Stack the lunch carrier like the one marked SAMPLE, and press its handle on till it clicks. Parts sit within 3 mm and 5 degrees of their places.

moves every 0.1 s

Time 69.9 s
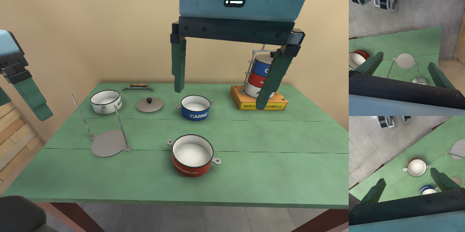C540 R517535301500600500408500538110e576500256 L429545308500600500407500538110e366513271 E522540

hold
B502500503
B505501512
B511503524
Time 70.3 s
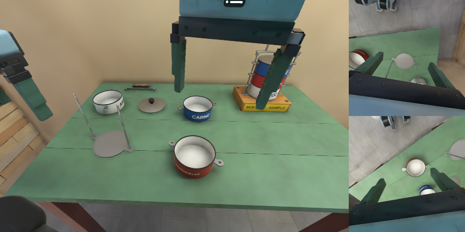C539 R517535301500600500408500538110e576500255 L429545308500600500407500537110e366513271 E522540

B517505536
B522507546
B526508556
B529509563
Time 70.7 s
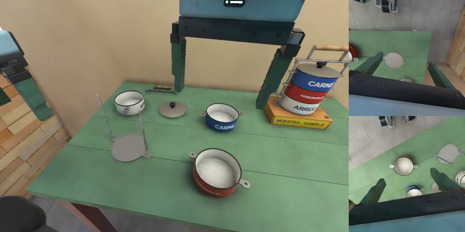C539 R517535301500600500408500538110e577500252 L429545308500600500407500537110e367513272 E522540

B532510570
B533511574
B535512577
B536512578
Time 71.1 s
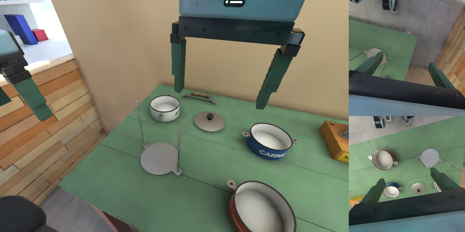C539 R517535301500600500408500538110e577500252 L429545308501600500407501537110e368513272 E522540

B535512577
B533511574
B532511570
B528509562
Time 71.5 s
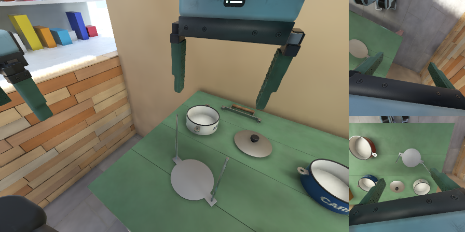C540 R517535301500600500408500538110e577500252 L429545308501600500407501538110e368513272 E522540

B525508555
B520506545
B516505535
B511503523
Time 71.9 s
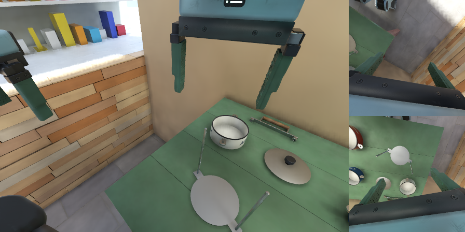C540 R517535301501600500408500538110e576500255 L429545308501600500407501538110e367513271 E522540

B505501511
hold
hold
hold
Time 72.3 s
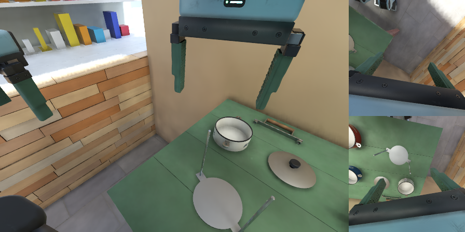C539 R517535301500600500408500538110e575500257 L429545308500600500407500538110e366513271 E522540

hold
R502503502500503500500
R504505503500507500500
R507509506500514500500
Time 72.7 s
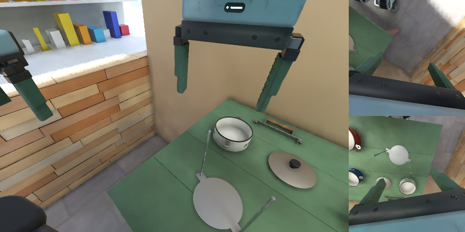C539 R518536302500600500411500545110e576500256 L429545308500600500407500538110e366513271 E522540

R510513509500520500490
R512517511500525500500
R514519512500528500489
R516520513500529500500
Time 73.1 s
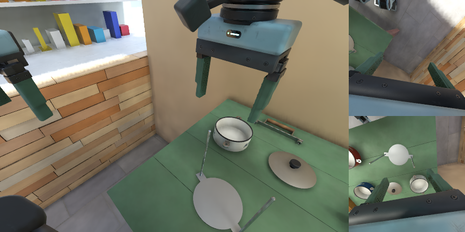C540 R523544307501600500434500575092e579503256 L429545308500600500407500538110e366513271 E522540

R516520514500529500492e507503499
R516519514500529500500
R516518514500529500493
R516519514500529500500
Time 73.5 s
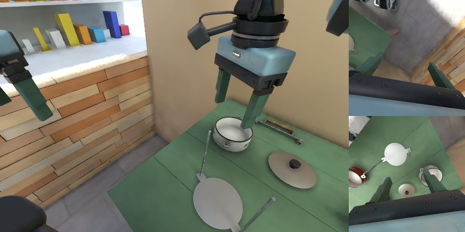C539 R530552313500600499473501596077e582505257 L429545308500600500407500538110e366513271 E522540

R516519514501529500492
R516518513501529500500
R516518513500529500492e503503500
R516518514500529500500
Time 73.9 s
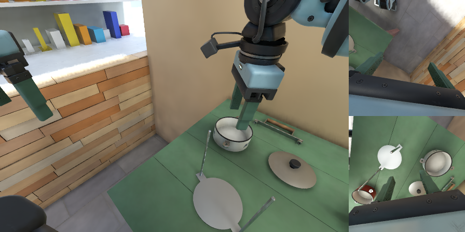C539 R537560318500600500516500599061e584507257 L429545308500600500407500538110e366513271 E522540

R516518514500530500492
R517518513500529500500
R517518513500529500493
R517519514500529500500
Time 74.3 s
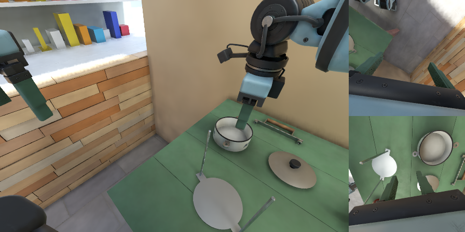C539 R545568324500600499557500582046e585510259 L429545308500600500407500538110e366513271 E522540

R516519514500529499500
R516518514500529499500
R517518514500529500500e498507504
R517518513501529500500
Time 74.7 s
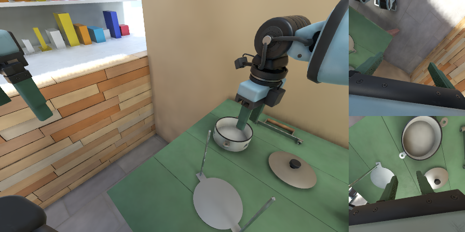C540 R552576330500600499587500550046e584514261 L429545308500600500407500538110e366513271 E522540

R516517513501529500497
R516518514500529500500
R516518514500529500500
R517518513500529499500
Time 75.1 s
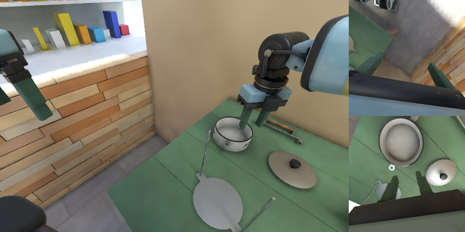C540 R559584336500600499600500508043e583518263 L429545308500600500407500538110e366513270 E522540

R517518513500529499500
R516519514500529500500
R515519513500528500500
R514519511500526500500
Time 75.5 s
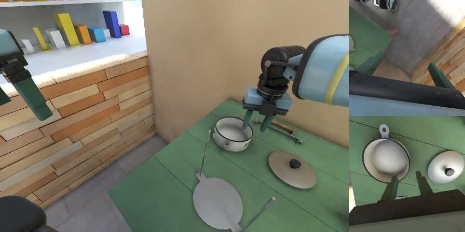C540 R566592341500600499594499465043e581525267 L429545308500600500407500538110e366513270 E522540

R511516509501522499500
R508512506501516499500
R504507503500510500500
R501503501
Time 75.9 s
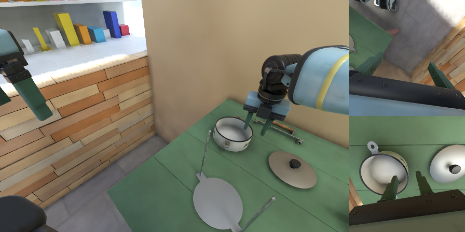C540 R569597343500600499584499446043e579530268 L429545308500600500407500538110e366513271 E522540

R500501501500501500500
hold
hold
R500503498
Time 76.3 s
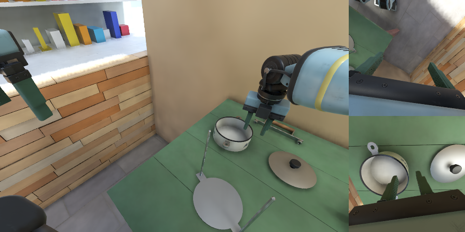C540 R569597344500600499584499446043e579530269 L429545308500600500407500538110e366513271 E522540

R500507497
R500515498
R500522499
R500524499
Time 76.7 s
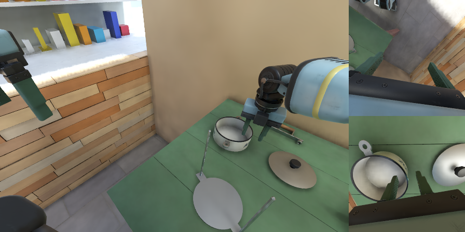C540 R569604343500600499584499446043e580533269 L429545308500600500407500538110e366513271 E522540

R500522500
R500517500
R500510500501500499500
R500505500
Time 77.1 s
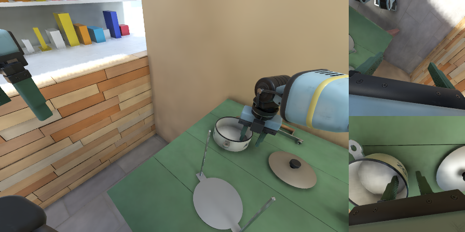C540 R569611343501600500584499446043e580536269 L429545308500600500407500538110e366513270 E522540

R500502500500500500500
hold
R500500500500500500460
R500499500500500500460
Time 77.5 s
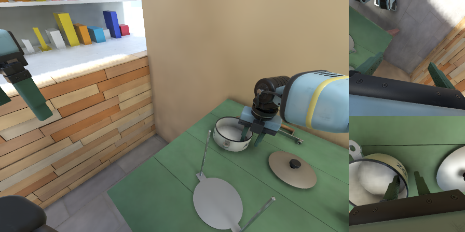C540 R569611343501600500584499446029e580537269 L429545308500600500407500538110e366513270 E522540

R500499500500500500464
hold
hold
hold
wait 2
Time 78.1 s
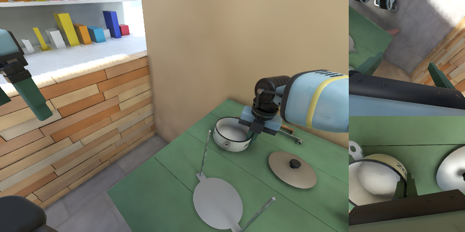C540 R569611343501600500584499446004e581537269 L429545308500600500407500538110e366513271 E522540

R500495500
R500488499
R500480498500498500500
R501474494500495501500
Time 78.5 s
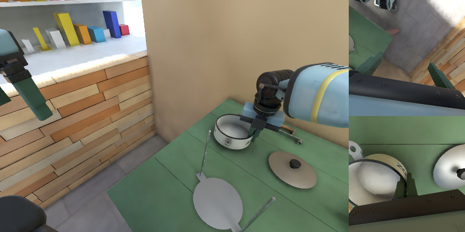C540 R569605342502600499585498448004e581534268 L429545308500600500407500538110e366513270 E522540

R502469486501490501500
R503466478500485500500
R502464473500483500500
R499463471500482501500
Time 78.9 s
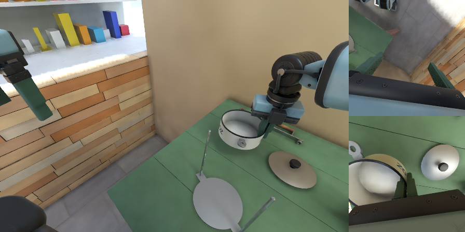C540 R570591332502600500595499468004e590522261 L429545308501600500407501538110e366513270 E522540

R497462470500482501500
R494462470500481501500
R490464470499481500500
R487464469499482500500
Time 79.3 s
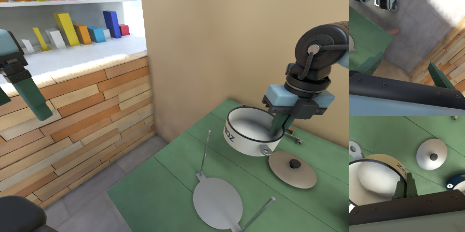C540 R566575319502600500600498496004e597511251 L429545308501600500407501538110e366513271 E522540

R483466470499482501500e512488483
R479467471500481501500e511494487
R473471473500481501500e507499493
R469475476499482500500e500498498
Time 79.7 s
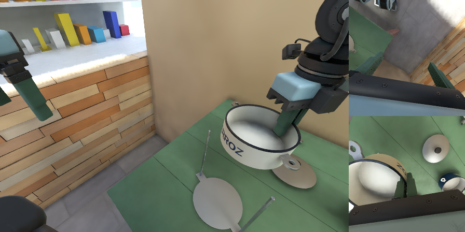C539 R556562308501600501597499523004e601507245 L429545308500600500407500538110e366513271 E522540

R468481480499484500500e493494502
R468488485499486501500e492498506
R477497491499490501500e495505508
R487503496500494501500e498508508
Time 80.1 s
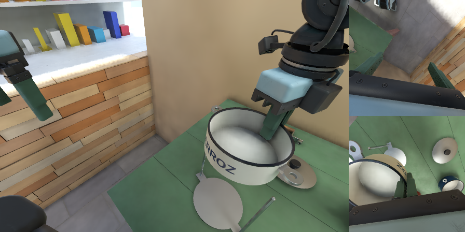C539 R545558302501600500591499541004e599506247 L429545308500600500407500538110e366513271 E522540

R494503499500497501500e500506504
hold
hold
hold
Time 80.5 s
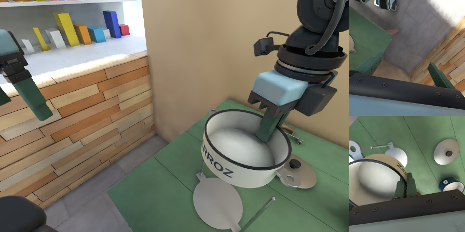C540 R544558302501600500591499542004e599508248 L429545308500600500407500538110e366513271 E522540

R500504500
R500510499
R500518499
R500523499
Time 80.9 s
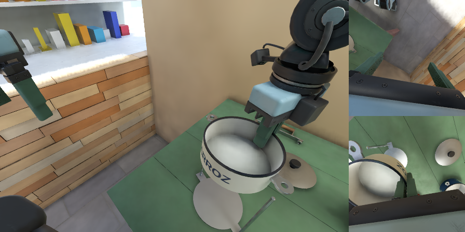C540 R544564302501600500591499542004e600509249 L429545308500600500407500538110e366513271 E522540

R500522499
R501517500
R500512500
R500510500
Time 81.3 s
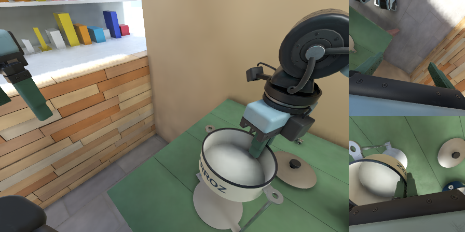C540 R544572302501600500591499542004e601513250 L429545308500600500407500538110e366513271 E522540

R500507500
R500505500
hold
hold
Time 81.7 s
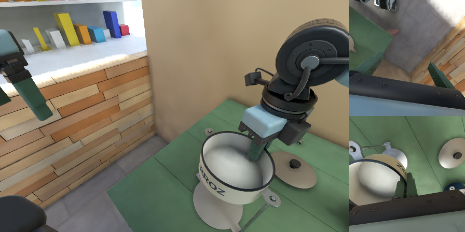C540 R544574302501600500591499542004e601514250 L429545308500600500407500538110e366513271 E522540

hold
R500504500
R500511500
R500522499
R500531499
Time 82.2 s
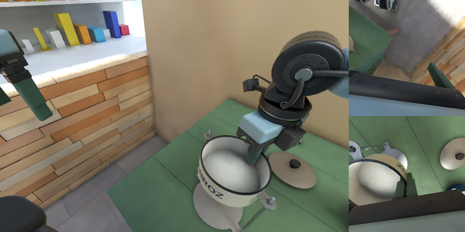C539 R545579302501600500591499542004e602517251 L429545308500600500407500538110e366513271 E522540

R499540500e500515507
R499546500
R499546499
R500540500
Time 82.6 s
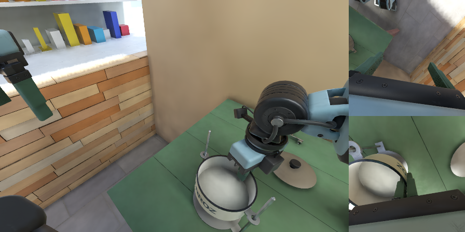C540 R544598301501600500591499542004e602525254 L429545308500600500407500538110e366513271 E522540

R500530500
R500521500
R500514500
R500509500
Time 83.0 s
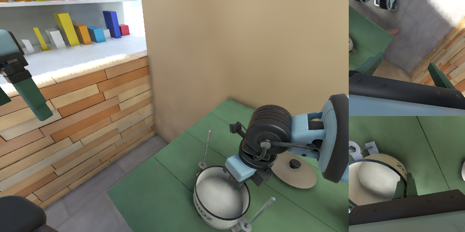C540 R544608302501600500591499542004e602531256 L429545308500600500407500538110e366513271 E522540

R500504500
R500501500
hold
hold
R500500499500500500526
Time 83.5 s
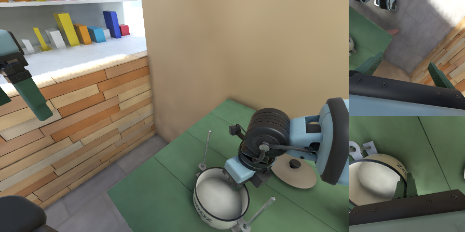C540 R544610302500600500591500542004e602532256 L429545308500600500407500538110e366513271 E522540

hold
R500500500
hold
hold
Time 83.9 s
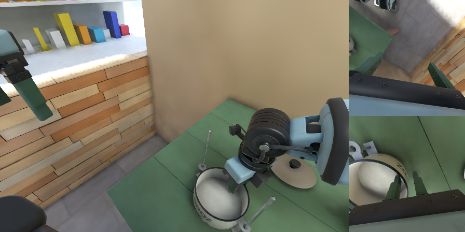C540 R544610301500600500591500542030e602532256 L429545308500600500407500538110e366513271 E522540

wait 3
R500495500
R500488500
R500478500
R500471500e500483495
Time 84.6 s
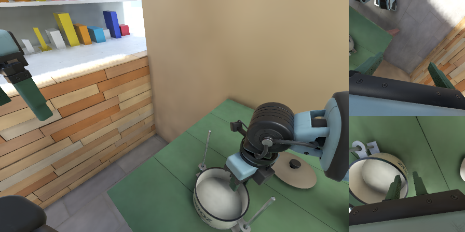C540 R544605301500600500591500542030e602529255 L429545308500600500407500538110e366513271 E522540

R502472499e501483494
R505478498
R516486495500501500500
R528492491
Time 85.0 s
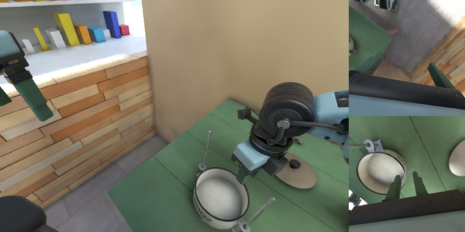C540 R548595301500600500591499542030e605524252 L429546308501600500407501538110e366513271 E522540

R539495485500502500500
R545496482500503500500
R546497479e530499462
R544496478499502500500
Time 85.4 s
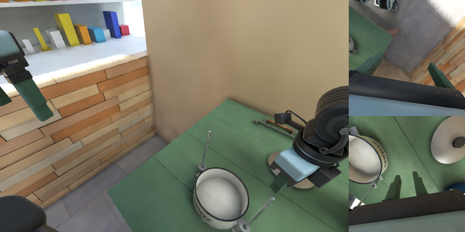C539 R566593293500600501592500539030e618524238 L429545308501600500407501538110e366513271 E522540

R539495478499503500500
R533494480
R522495485
R512496491500501499500
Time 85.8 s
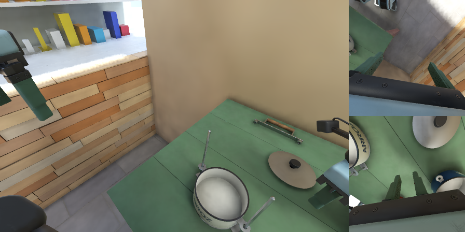C539 R579591284500600500593500537030e626525224 L429545308501600500407501538110e366513271 E522540

R505498496
R502500499
hold
hold
B498500500
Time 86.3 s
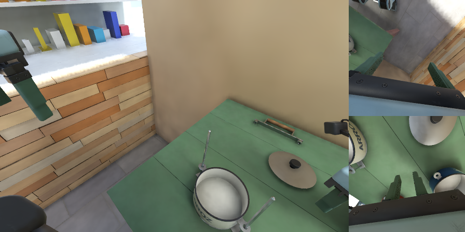C540 R581590283501600500593499536030e626525222 L429545308500600500407500538110e366513271 E522540

B490499501
B475497504
B461495507
B454494508
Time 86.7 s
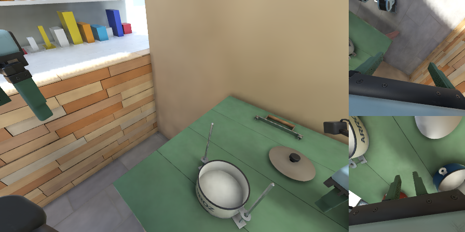C540 R581591283500600500593500536030e626525222 L429545308500600499407501537110e366513270 E522540

B457495508
B470496505
B487498502
hold
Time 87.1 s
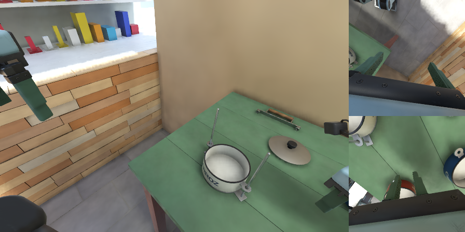C539 R581590284501600501593499536030e627526223 L429545308501600500407500538110e366513272 E522540

hold
hold
hold
hold
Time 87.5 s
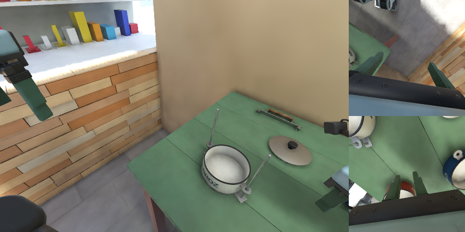C539 R581590283501600500593499536030e627525222 L429545308500600500407500538110e366513271 E522540

hold
hold
E492501
E470505
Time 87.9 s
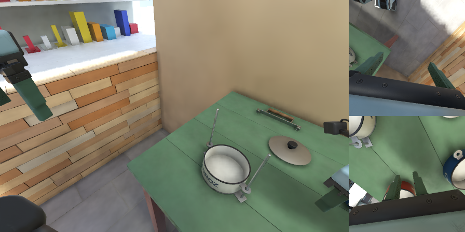C540 R581590284501600500593499536030e627525223 L429545308500600500407500537110e366513270 E522540

E437510
E403515
E378518
E368520
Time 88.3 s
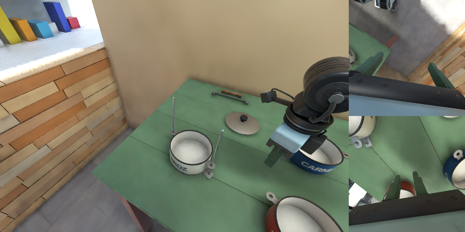C543 R558589308501600500575499566030e621524267 L407544279500600500400500503110e360512223 E502543

E373519
E394516
E428511
hold
